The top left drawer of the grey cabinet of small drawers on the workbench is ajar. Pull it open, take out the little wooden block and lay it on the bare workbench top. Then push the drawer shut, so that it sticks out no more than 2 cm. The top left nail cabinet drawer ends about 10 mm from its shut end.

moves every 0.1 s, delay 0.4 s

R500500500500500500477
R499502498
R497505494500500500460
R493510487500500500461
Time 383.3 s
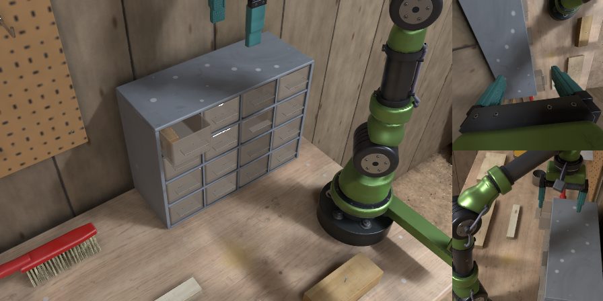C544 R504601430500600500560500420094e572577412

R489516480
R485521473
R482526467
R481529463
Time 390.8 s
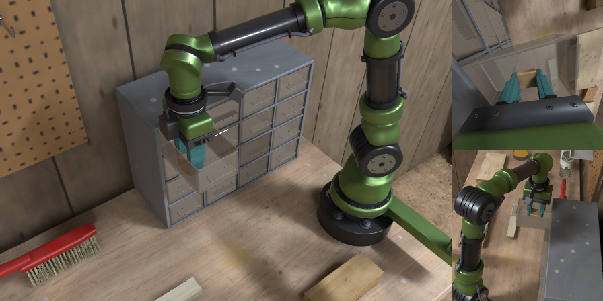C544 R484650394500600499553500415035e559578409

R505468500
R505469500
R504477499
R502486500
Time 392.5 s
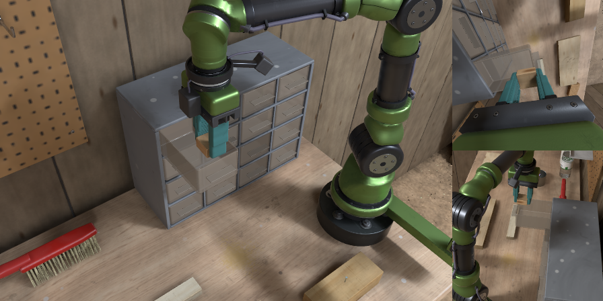C544 R496631384500600500555500417035e568577409

R517544486
R510550493
R505553498
R503554501
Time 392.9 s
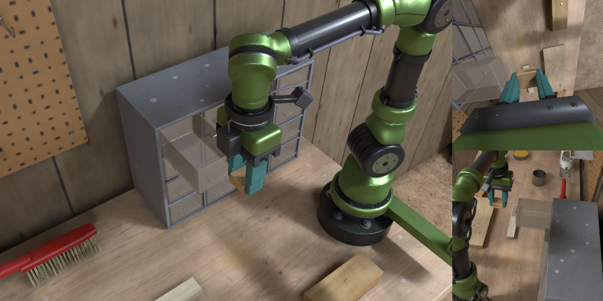C544 R510638370500600500560500420035e576577409

R502554502
R502553502
R502553502500500501500
R502554501
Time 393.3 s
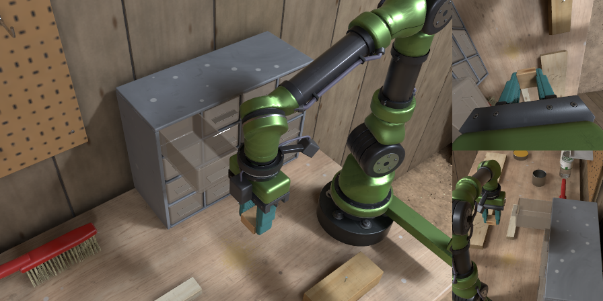C544 R514660367500600500560500420035e575577409

R501553501e460509492
R500546501e461511492
R500538500
R500527499
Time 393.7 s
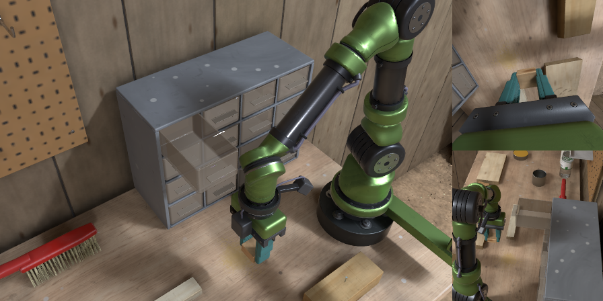C544 R515684368500600500559500420035e565578406

R499517500
R499511501
R500508500
R500505500
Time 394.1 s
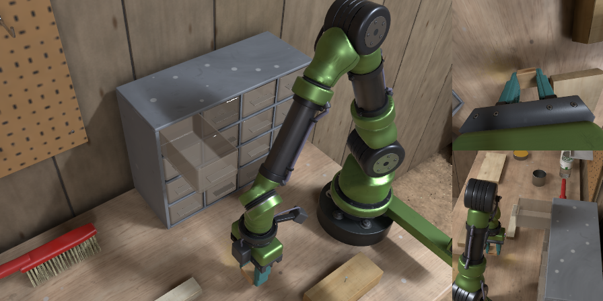C544 R515703368500600500559500420035e549582401

hold
hold
R500501500500500500515
hold
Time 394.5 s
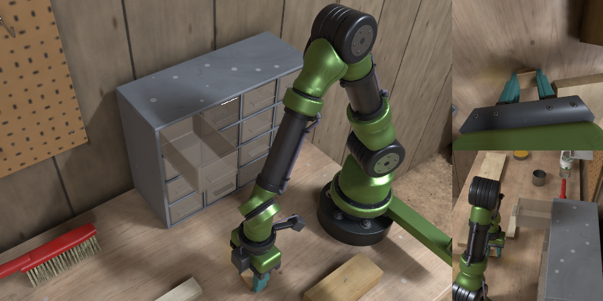C544 R515707368500600500560500420035e544584399

hold
hold
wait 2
R500498500
R500494500
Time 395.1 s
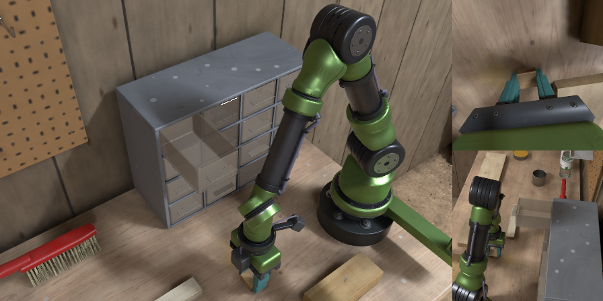C544 R515707368500600500560500420035e543585399

R500488500
R500476500
R499465500
R499455500
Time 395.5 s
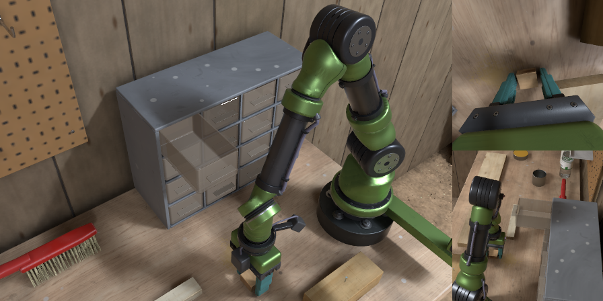C544 R515708368500600500560500420050e543585399

R498449499
R497447497
R496447497
R496447497
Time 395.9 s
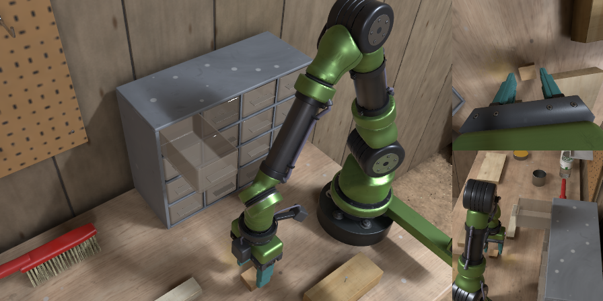C544 R515698368500600500560500420050e552581403

R496448497
R495449498
R493451500
R489462506
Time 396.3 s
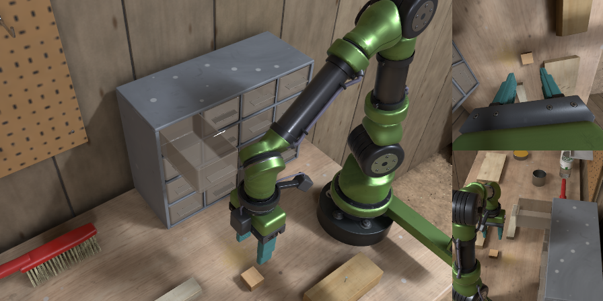C544 R514675367500600499560500420050e568577407

R486474512
R487486513
R490495511
R494500506
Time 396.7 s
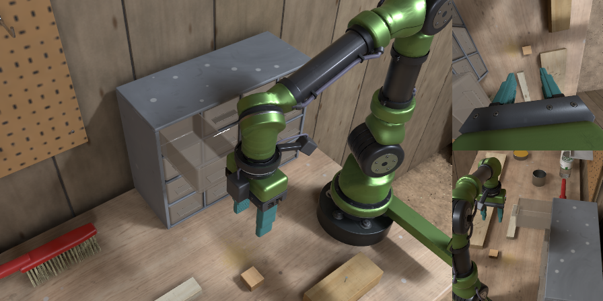C544 R512653366500600499560500420050e575577408

R498500502
hold
hold
R497500504
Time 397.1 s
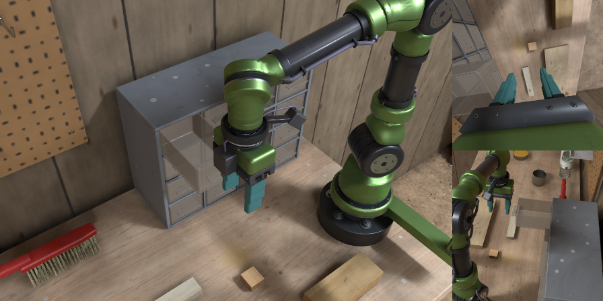C544 R507645371500600499560500420050e574577409

R493500509
R488500516
R483500522
R480501528
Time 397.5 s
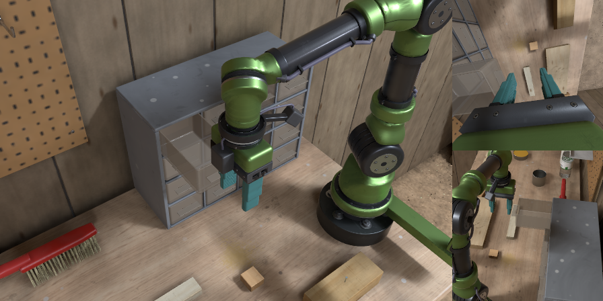C544 R506645372500600500560500420050e574577409

R478501531
R478500529
R480500526
R485500519
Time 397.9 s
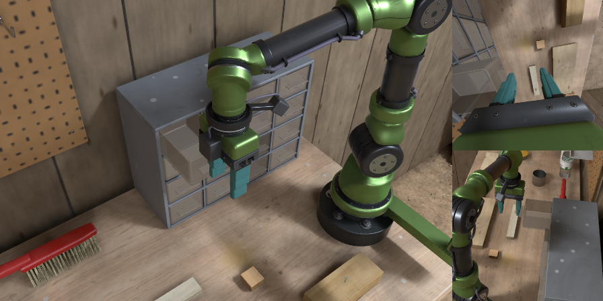C544 R500645380500600499560500420050e572577409

R490500514
R494500508
R497500505
hold
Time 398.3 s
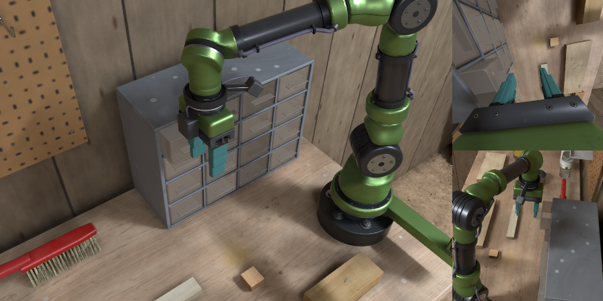C544 R491646392500600499560500420050e567577409

hold
hold
R502497496
R506494492
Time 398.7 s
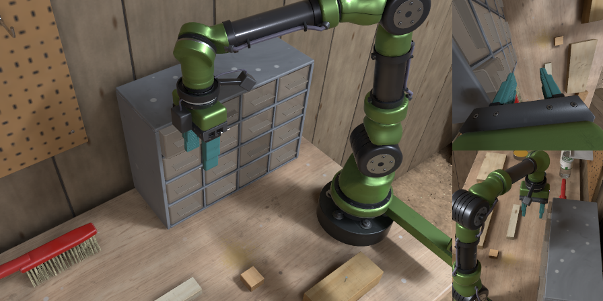C544 R489646395500600500560500420050e565577410

R511488485
R516483479
R518480475
R517481476
R513486483
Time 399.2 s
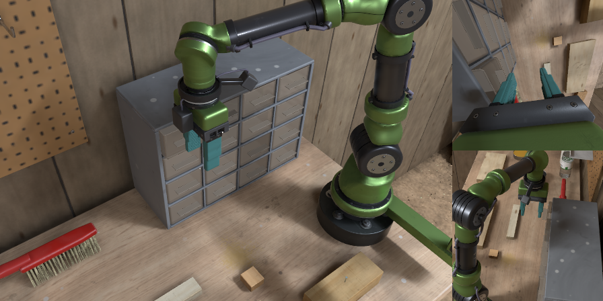C544 R490644393500600500560500420050e566577410

R508492489
R504496495
hold
R500500500
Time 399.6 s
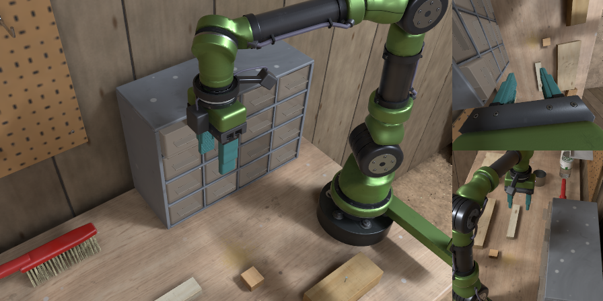C544 R497636384500600500560500420050e571577409

hold
hold
hold
hold
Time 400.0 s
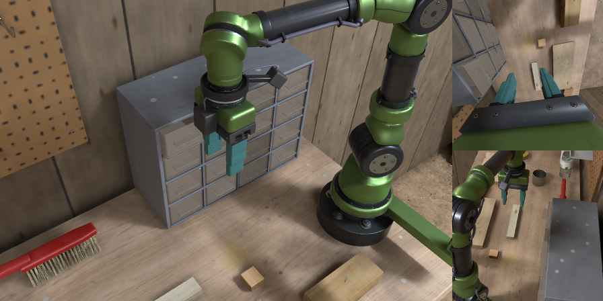C544 R500634381500600500560500420050e572577409

hold
hold
hold
hold
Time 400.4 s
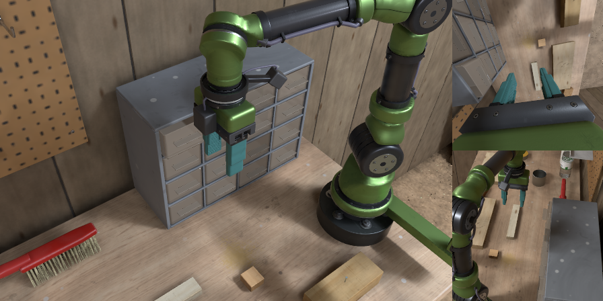C544 R500634381500600500560500420050e572577409

hold
hold
hold
hold
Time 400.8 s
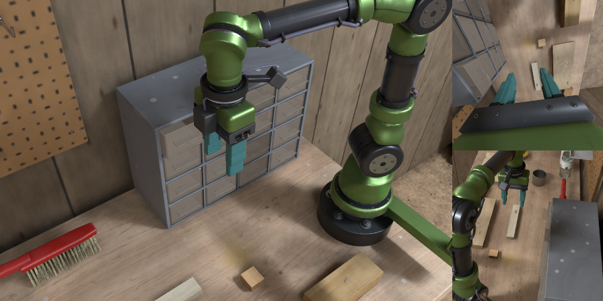C544 R499634381500600500560500420050e572577409

done
